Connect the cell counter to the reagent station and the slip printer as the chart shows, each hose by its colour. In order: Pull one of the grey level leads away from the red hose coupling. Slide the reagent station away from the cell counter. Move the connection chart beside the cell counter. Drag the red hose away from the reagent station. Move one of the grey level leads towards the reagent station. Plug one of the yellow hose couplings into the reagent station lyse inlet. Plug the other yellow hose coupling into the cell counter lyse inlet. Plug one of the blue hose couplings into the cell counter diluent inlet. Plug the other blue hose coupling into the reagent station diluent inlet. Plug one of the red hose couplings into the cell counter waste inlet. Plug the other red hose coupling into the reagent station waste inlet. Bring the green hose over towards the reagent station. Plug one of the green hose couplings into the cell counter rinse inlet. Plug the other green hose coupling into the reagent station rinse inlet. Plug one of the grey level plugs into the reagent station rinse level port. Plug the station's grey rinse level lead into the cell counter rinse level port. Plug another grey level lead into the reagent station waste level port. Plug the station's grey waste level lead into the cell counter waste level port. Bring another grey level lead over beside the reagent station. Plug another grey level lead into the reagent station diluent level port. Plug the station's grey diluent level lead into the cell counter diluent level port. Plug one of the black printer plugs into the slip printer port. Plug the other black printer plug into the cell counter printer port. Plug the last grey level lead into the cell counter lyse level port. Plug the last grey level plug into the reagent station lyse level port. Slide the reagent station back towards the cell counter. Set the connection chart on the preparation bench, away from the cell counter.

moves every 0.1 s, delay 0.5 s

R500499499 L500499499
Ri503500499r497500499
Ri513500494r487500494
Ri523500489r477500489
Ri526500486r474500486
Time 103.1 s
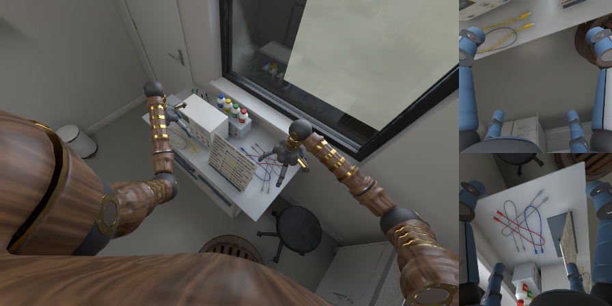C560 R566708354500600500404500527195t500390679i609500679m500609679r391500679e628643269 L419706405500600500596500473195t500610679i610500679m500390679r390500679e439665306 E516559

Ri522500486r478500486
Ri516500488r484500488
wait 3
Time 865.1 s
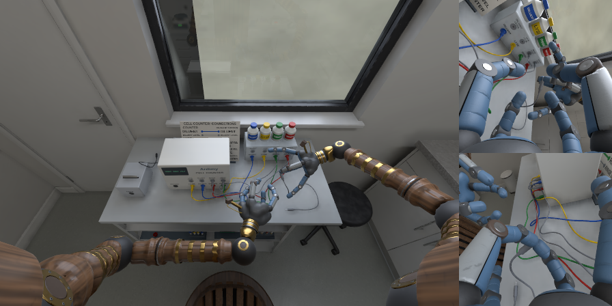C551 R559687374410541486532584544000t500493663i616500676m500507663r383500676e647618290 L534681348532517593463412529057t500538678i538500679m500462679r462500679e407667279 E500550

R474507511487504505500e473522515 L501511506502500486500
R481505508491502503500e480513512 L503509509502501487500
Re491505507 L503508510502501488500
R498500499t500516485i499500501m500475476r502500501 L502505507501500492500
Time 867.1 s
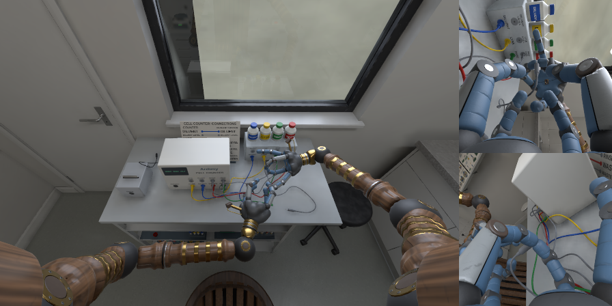C551 R544690380404522485522597503000t500492663i614500677m500507663r385500677e633632297 L537688356531509595447419525044t500533677i531500676m500469676r471500676e413669275 E500550

L506503519e512503499
L508503514
L508502509
L506501504
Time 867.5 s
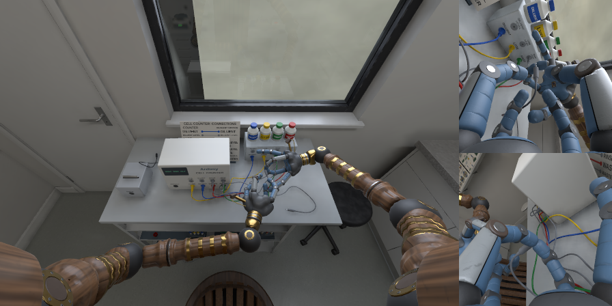C551 R544690380404522485522597503000t500492663i614500677m500507663r385500677e633632297 L540688363529515594459413527049t500535679i534500678m500466678r467500678e417671275 E500550

L504501501
L501500500
hold
hold
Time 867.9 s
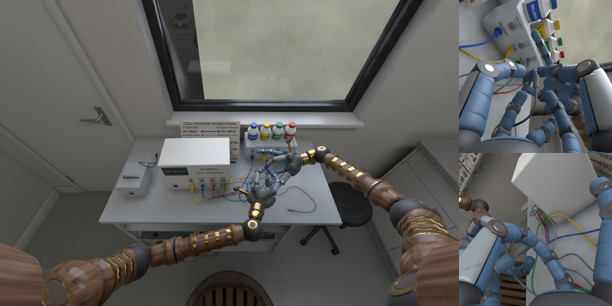C551 R544690380404522485522597503000t500492663i614500677m500507663r385500677e633632297 L543689371529515594459413527051t500536679i535500679m500464679r465500679e423672274 E500550

Lt500496500i497500500m500503500r504500500
Lt500495500i496500500m500504500r505500500
Lt500495500i495500500m500505500r505500500
Lt500495500i495500500m500505500r505500500
Lt500495500i495500500m500505500r505500500
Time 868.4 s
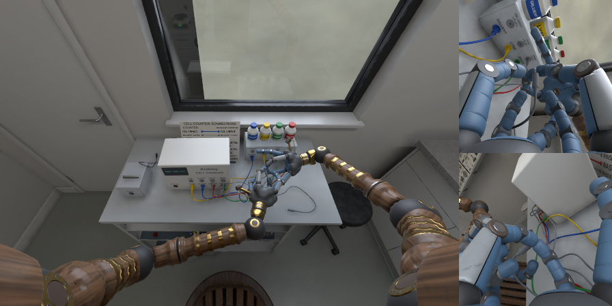C551 R544690380404522485522597503000t500492663i614500677m500507663r385500677e632632297 L544690371529515594459413527051t500536679i535500679m500464679r465500679e424672273 E500550

Lt500495500i495500500m500505500r505500500
Lt500495500i495500500m500505500r505500500
Lt500495500i495500500m500505500r505500500
Lt500495500i495500500m500505500r506500500
